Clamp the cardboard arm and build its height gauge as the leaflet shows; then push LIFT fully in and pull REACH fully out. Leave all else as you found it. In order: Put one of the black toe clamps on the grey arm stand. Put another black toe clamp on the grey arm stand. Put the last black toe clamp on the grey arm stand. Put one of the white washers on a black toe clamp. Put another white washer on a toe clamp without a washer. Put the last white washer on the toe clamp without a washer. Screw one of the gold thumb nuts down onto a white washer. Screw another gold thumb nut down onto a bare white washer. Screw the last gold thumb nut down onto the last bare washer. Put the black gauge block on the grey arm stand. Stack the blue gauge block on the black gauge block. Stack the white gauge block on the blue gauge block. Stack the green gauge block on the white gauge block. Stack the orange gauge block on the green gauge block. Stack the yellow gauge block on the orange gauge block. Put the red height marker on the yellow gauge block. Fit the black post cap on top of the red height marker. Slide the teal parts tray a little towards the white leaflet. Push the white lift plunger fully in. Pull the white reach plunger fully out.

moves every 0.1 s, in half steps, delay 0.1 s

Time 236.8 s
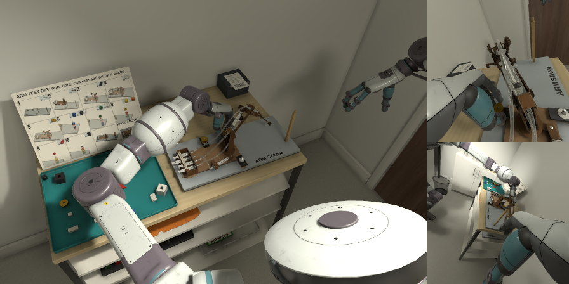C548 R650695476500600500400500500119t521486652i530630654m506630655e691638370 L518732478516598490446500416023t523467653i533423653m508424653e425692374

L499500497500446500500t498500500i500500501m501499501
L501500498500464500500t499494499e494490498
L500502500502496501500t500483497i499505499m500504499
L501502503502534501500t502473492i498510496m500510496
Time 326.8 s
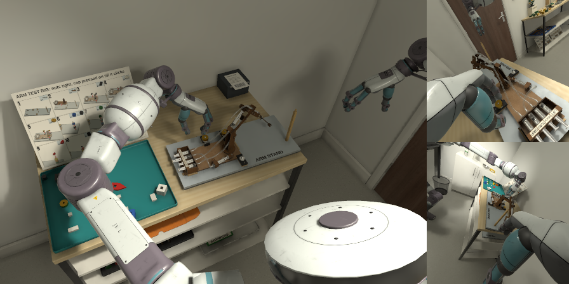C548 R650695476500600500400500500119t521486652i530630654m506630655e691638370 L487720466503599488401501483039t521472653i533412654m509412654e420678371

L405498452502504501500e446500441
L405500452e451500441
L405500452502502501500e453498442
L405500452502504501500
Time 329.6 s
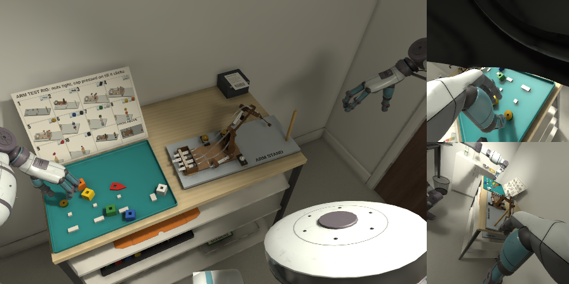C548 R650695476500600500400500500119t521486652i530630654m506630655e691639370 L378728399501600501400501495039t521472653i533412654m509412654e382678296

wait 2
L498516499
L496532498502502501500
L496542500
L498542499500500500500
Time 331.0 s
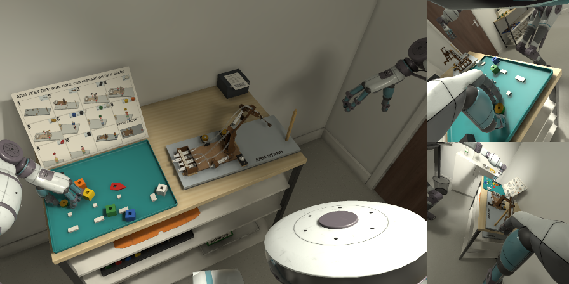C548 R650695476500600500400500500119t521486652i530630654m506630655e691638370 L377742399500600502400500496039t521472653i533412654m509412654e383679297

Lt500495500i500504500m500504500
hold
Li500504500m500504500
Lt500497500i500504500m500504500
Lt500497500i500504500m500504500
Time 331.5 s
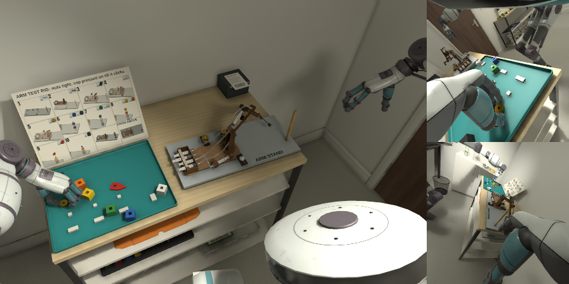C548 R650695476500600500400500500119t521486652i530630654m506630655e691638371 L377742399500600502400500496031t521468653i533416654m509417654e382679297

Lt500496500i500504500m500504500
Lt500496500i500504500m500504500
Lt500496500i500504500m500504500
Lt500499500i500504500m500505500
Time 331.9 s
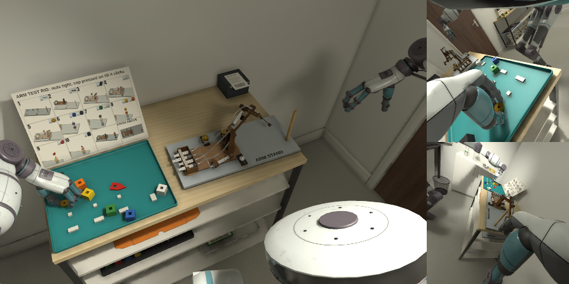C548 R650695476500600500400500500119t521486652i530630654m506630655e691638370 L377742399500600502400500496023t521465653i533421654m509422654e382679297

Lt500501500i500499500m500505500
Li500499500m500505500
Lt500498500i500501500m500499500
Lt501491498i500505499m500501499
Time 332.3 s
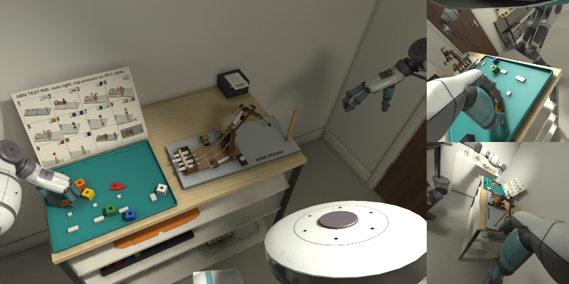C548 R650695476500600500400500500119t521486652i530630654m506630655e691638370 L378742399500600502400500496021t521466653i534421655m509426655e383679297

Lt501488497i499506498m500503498
Lt501490498i499505499
Lt501490498i499506499m499504498
Lt501489497i499507498m499505498
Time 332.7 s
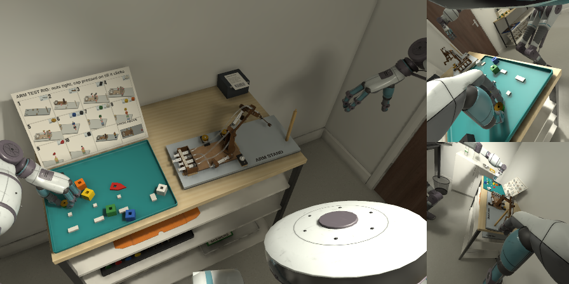C548 R650695476500600500400500500119t521486652i530630654m506630655e691638371 L377742399500600502400500496018t521463653i534422655m509426654e382679297

hold
L500494500t501488497i499508498m500505498
L500488500
L500484500
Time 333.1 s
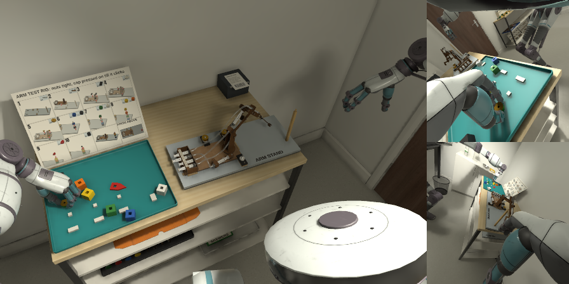C548 R650695476500600500400500500119t521486652i530630654m506630655e691638370 L377741399500600502400501496017t521462653i534423655m509426654e382679297

L500480500
L500468500
L500458500
L500454500
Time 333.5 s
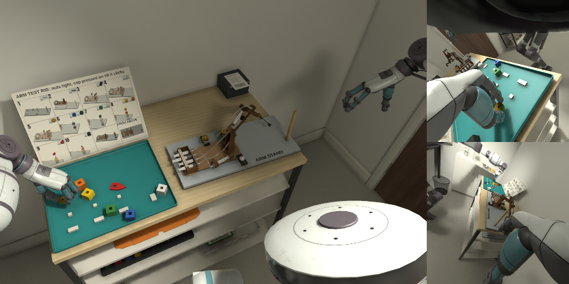C548 R650695476500600500400500500119t521486652i530630654m506630655e691638370 L377735399500600502400501496017t521462653i534423655m509426654e382678296

L499458502
L499474502
hold
hold
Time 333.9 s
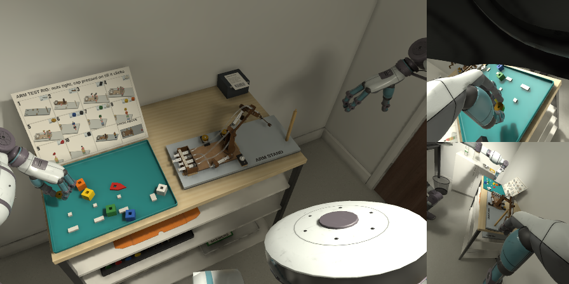C548 R650695476500600500400500500119t521486652i530630654m506630655e691638370 L377728399500600502400500496017t521462653i534423655m509426654e382677296

hold
hold
L528496505500494500500
L556494512500486500500
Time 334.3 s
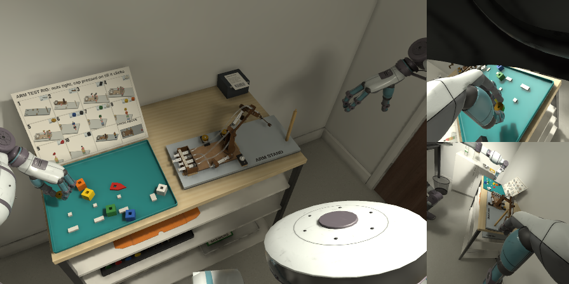C548 R650695476500600500400500500119t521486652i530630654m506630655e691638371 L378728399500600502400501495017t521462653i534423655m509427654e382677297

L579490518500480500500
L595488522498476499500t502486496i498508497m500505498
L603488523499476497500t502484496i498509497m500506498
L603490523501476498500t502483495i498510496m500507497
